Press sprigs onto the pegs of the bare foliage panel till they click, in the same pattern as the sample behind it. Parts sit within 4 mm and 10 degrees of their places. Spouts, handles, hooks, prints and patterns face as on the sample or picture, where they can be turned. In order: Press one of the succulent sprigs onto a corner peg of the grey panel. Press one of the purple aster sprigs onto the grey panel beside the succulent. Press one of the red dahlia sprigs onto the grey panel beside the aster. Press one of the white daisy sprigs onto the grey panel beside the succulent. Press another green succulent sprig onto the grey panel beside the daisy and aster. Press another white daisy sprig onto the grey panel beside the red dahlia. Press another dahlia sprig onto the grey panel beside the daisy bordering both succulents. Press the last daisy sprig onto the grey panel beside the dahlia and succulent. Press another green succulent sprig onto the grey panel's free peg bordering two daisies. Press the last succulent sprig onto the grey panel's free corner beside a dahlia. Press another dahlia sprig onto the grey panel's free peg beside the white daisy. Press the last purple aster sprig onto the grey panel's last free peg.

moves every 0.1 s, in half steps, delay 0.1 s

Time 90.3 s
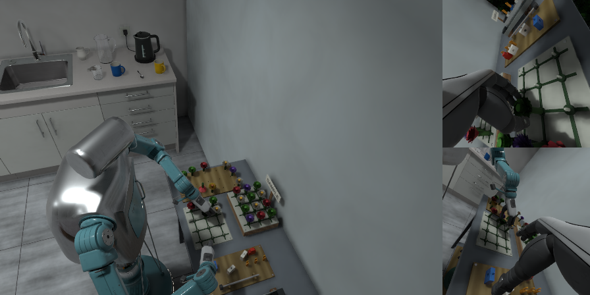C545 R508812389502597526509474596096t515488623i521606624m504606625e449780314 L504843468519595524418501558034t513479624i521428625m503431625e431792528

L498494502
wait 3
L498498500t502484496i499512497m500505498
L498500500t499500500i500501500m500501500
Lt500501500i500499500m500499500
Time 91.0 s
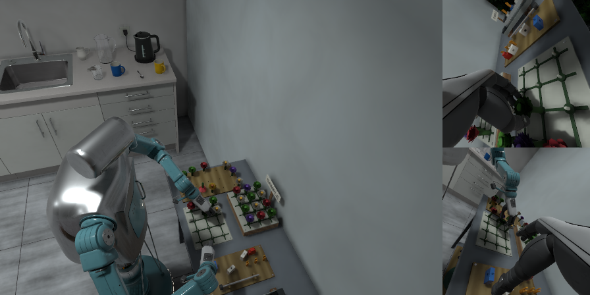C545 R508812389502597526509474596096t515488623i521606624m504606625e449780314 L504843468519595524419501558034t514479624i521428626m504431625e431791528

Lt500501500i500498500m500498500
L500498500t501501500i500498500m500497500
L500494500t501502500i500498500m500497500
L502478506t501508500i500493500m500490500
